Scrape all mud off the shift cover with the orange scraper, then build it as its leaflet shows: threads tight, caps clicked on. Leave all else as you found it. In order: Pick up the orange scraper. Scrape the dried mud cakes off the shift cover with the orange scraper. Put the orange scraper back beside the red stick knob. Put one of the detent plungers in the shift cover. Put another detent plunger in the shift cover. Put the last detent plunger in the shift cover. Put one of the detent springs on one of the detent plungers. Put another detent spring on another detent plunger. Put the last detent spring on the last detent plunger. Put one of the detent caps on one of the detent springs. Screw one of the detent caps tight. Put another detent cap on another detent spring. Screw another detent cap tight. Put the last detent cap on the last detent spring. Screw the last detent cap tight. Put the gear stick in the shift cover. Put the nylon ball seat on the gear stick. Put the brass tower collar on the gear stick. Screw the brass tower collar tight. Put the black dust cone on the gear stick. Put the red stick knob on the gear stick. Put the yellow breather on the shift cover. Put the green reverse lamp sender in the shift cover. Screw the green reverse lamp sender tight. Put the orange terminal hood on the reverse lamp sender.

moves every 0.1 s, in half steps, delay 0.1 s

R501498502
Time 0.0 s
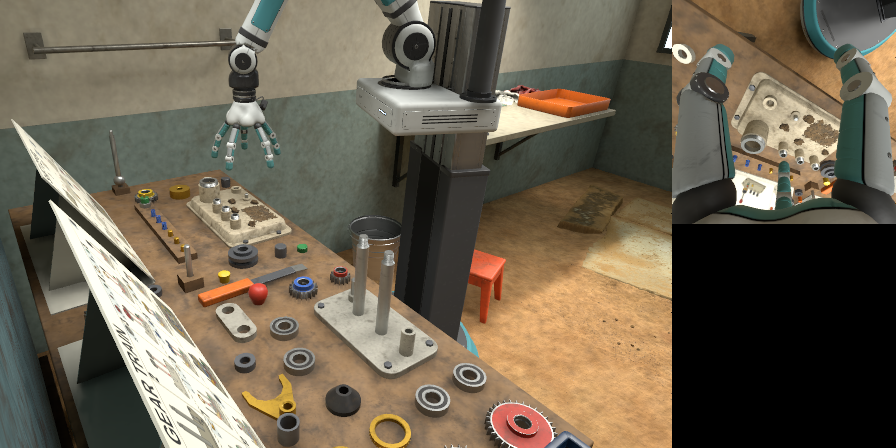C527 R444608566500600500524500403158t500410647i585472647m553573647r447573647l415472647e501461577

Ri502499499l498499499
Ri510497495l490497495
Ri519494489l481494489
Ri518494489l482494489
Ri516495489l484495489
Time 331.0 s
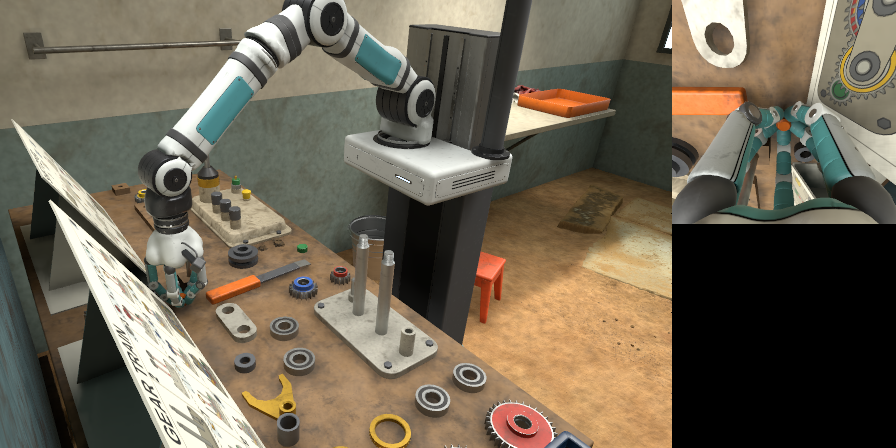C527 R431638442500600500403500525011t500486647i513496646m508511647r492511647l487495646e491515499

R510442505500502500500
R515416512500504500500
R522402520500504500500
R523398530500504500500
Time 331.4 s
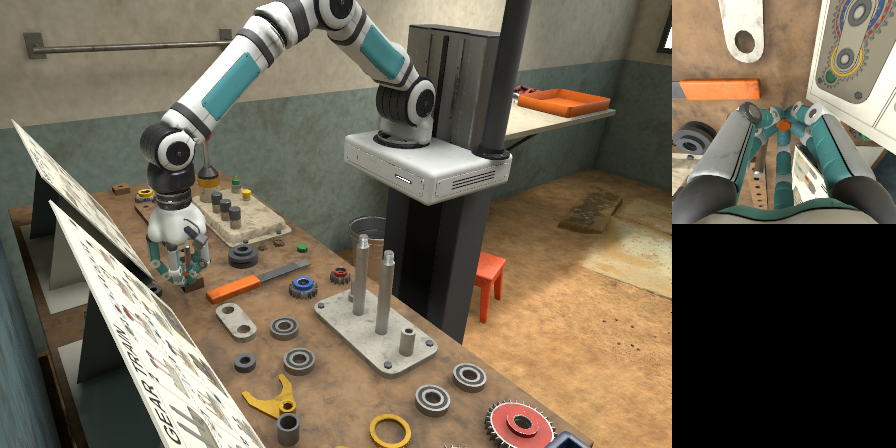C527 R433626443500600500404500527011t500486646i513496646m508511647r492511647l487495646e495508502

R524402545500506500500
R525412561500506500500
R526424574500506500500
R524438587
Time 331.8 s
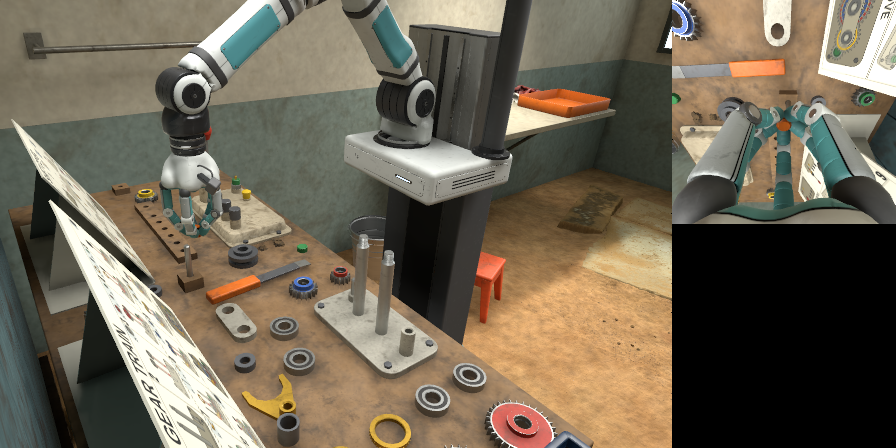C527 R439603454499600499405499531011t500486646i513496646m508511647r492511647l487495646e505493513

R521452596501504497500
R518468602501506497500
R518480606502506499500
R515490609502506499500
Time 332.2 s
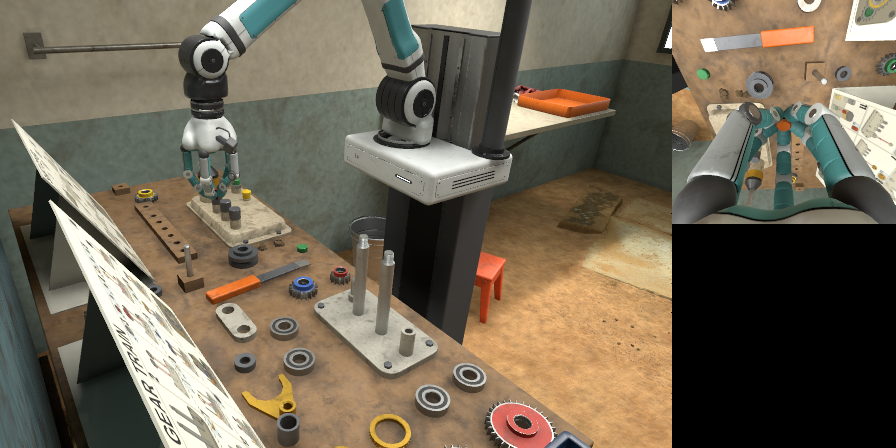C527 R443594475500600499406500535011t500486646i513496646m508511647r492511647l487495646e515483526

R513496610
R510504609500504500500
R508512607500506500500
R506518608502506499500
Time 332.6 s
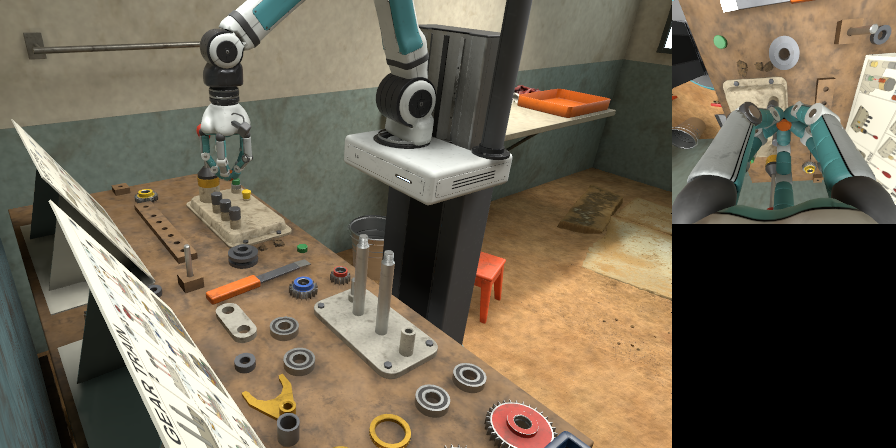C527 R446594499500600499408500538011t500486646i513496646m508511647r492511647l487495646e523478537

R504520609502504499500
R501522608502504499500
R501526606502506499500
R498532602501506502500
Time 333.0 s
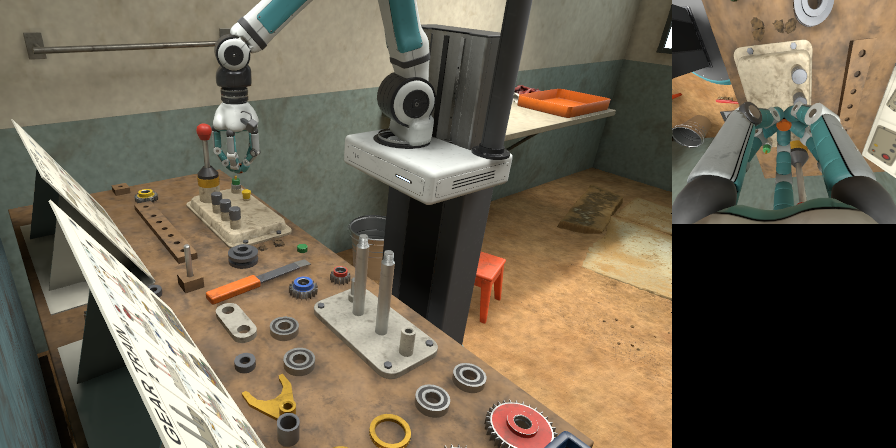C527 R447599520500600499409501541011t500486646i513496646m508511647r492511647l487495646e526476544

R494534604501504502500m482477479r518477478l525510480
R491536603502504499500
R486540600502506499500
R476542595503506501500
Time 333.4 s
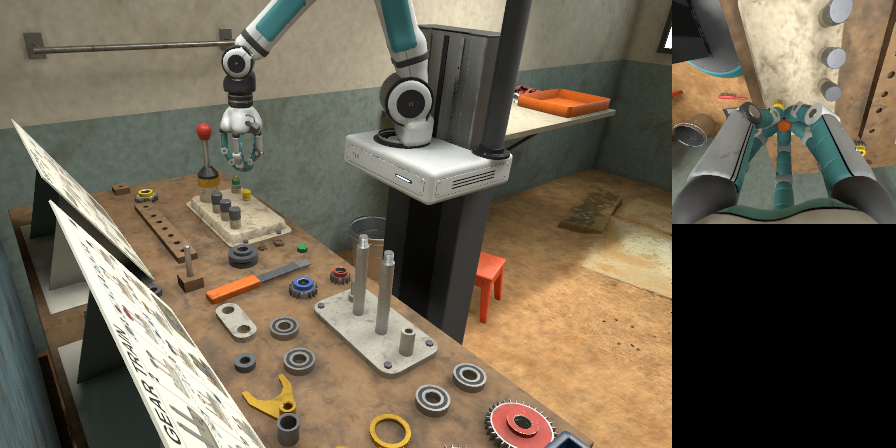C527 R445607545500600499411501545011t500487646i513496646m508511647r492511647l487496646e522477548

R470540589503504501500
R462534566502504499500
R459524542
R473512520501502502500
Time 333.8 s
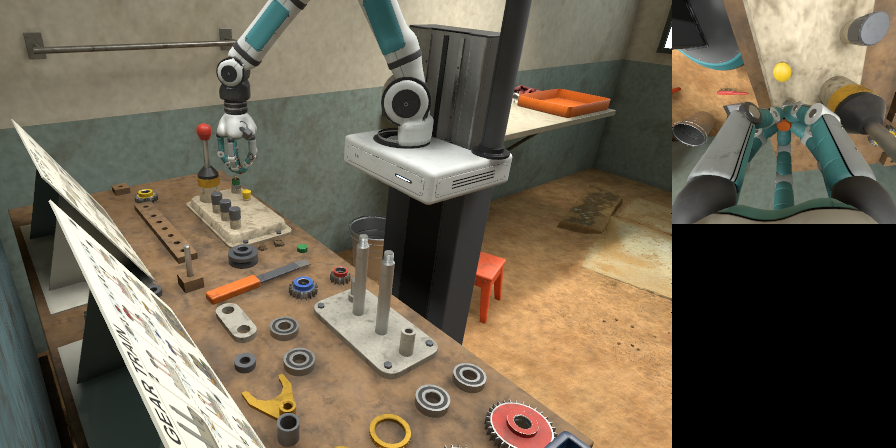C527 R438616562501600499412501548011t500487646i513496646m508511647r492511647l487496646e511481554

R491502505
hold
hold
hold
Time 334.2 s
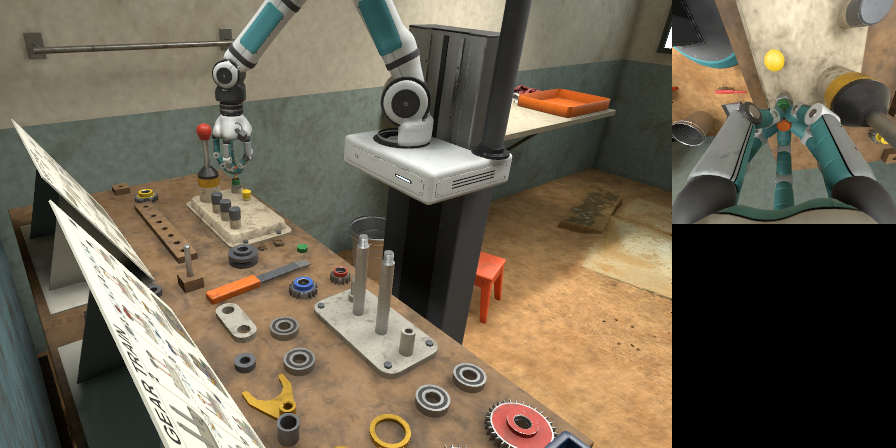C527 R436617564500600499413500549011t500487646i513496646m508511647r492511647l487496646e507483555

hold
hold
R502498499
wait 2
R504506499t500524483i469510474m479474473r520473473l529510476
R503514497t500528479i464511467m476470466r523469466l534512469
R501516497t500529478i463511466m476469465r524468465l535512468
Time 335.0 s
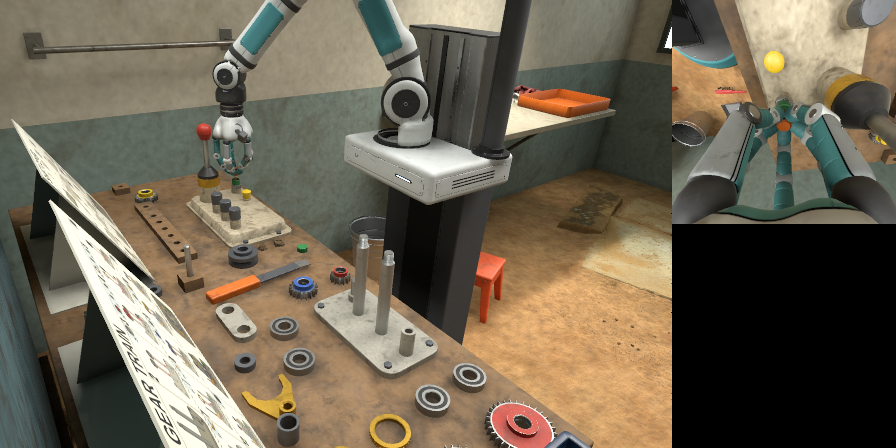C527 R436618563500600500413500549011t500487646i513496646m508511646r492511647l487496646e507483555

R502514499m476468464r524467464l536512467
R503514501t500529477i463512465m475468463r524467462l536513466
R503516501
R502520499m475468462l536513465
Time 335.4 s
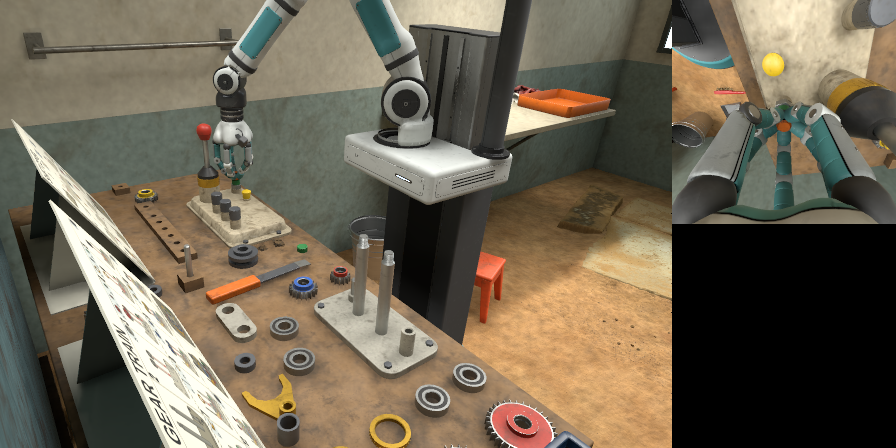C527 R436621563500600500413500549010t500487646i512496646m508511646r492511646l487496646e505484555

R502528499t500530476i461512462m476466461r525466460l538513463
R503534501t500531475i460512460m475465459r526465458l539513461
R502538499t500532474i459513458m474464457r526464456l540513459
R502538499t500533473i458513457m474464456r525463455l541514458
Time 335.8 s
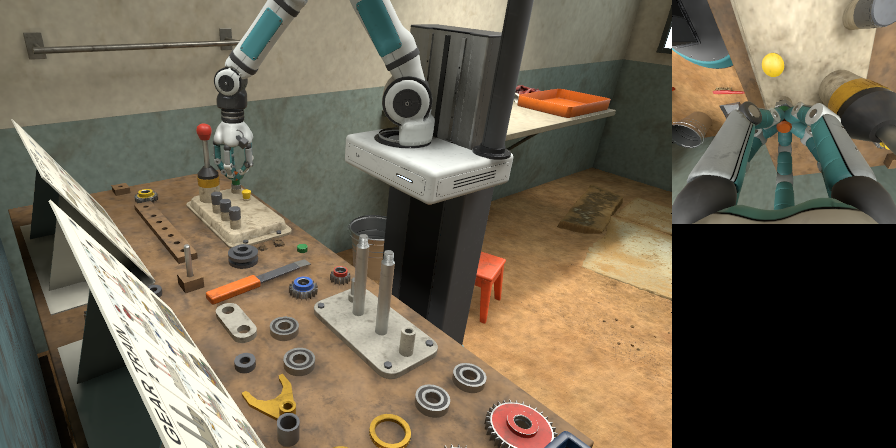C527 R436621563499600500413499549010t500488645i512497645m508511646r493512646l488496645e504484555

Rm474464455
hold
hold
R502526499
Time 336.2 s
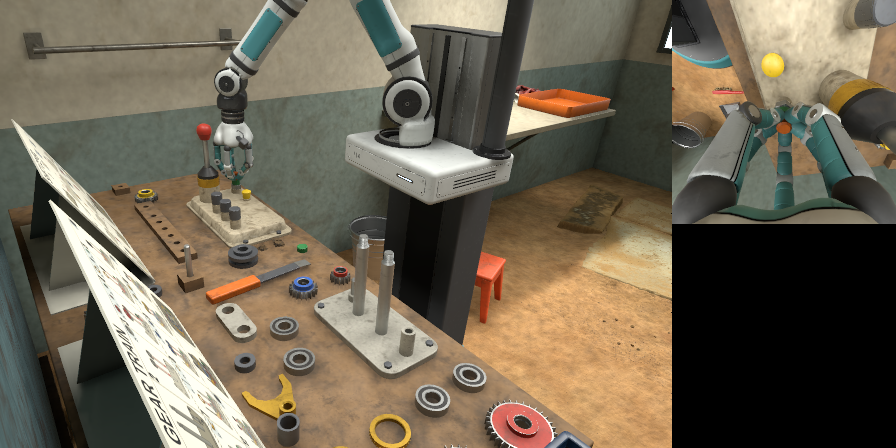C527 R436622563499600500413499549010t500487645i512497645m507511645r493512646l488495645e504484555

R502516499
R502508499
R502500499t500526481i465510470m479470469r522469469l534512470
Rt500510495i486504492m491488492r509488492l514505492
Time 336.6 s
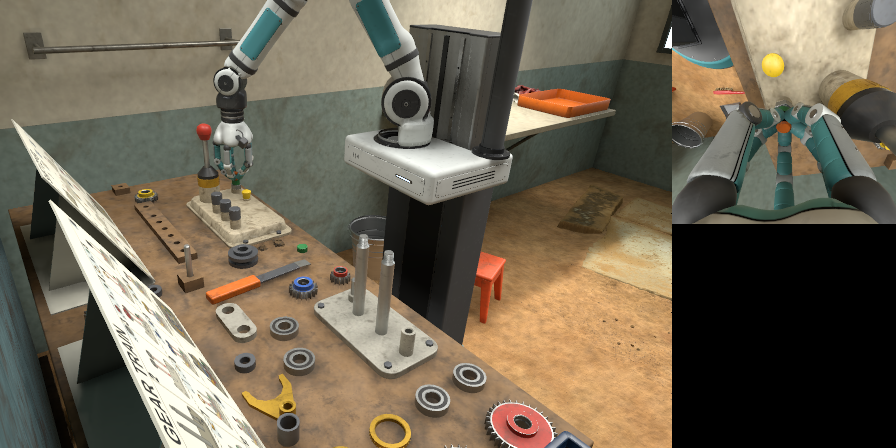C527 R436621563499600499413500549010t500488645i512497645m507511646r493512646l488495645e505484555

Rt500499500i500501500m500499500r501500500l501500500
Ri501500500m500500499r500500499l500500499
Rt500499499m500500499l500500499
Ri500500499r500500499
Rt500497499i502499499m501501499r499501499l499499499
